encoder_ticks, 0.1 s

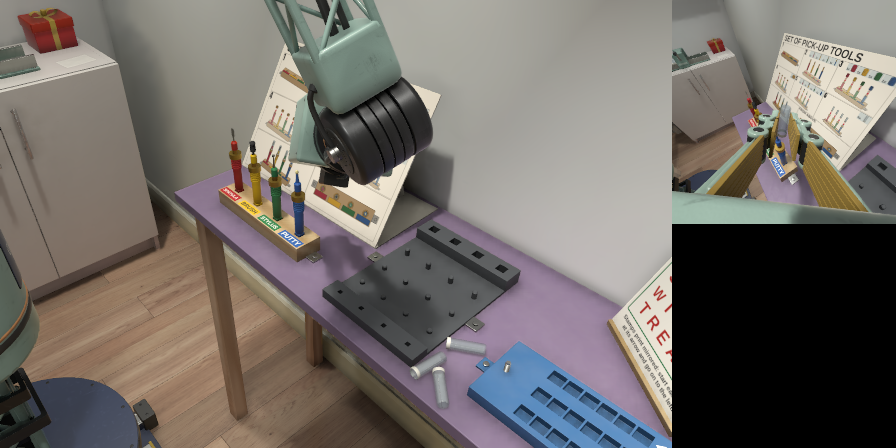R joints 57 45 108 51 75 -140, 565 -367 225, 40 77 -50, 79 -57 -24, 16. Torso joints 146. Camera 74 -961 637, 54 59 -59, 74 -67 1
2701,2562,3279,2626,2906,455,16,146

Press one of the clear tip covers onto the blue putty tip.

2704,2601,3251,2616,2980,360,0,146
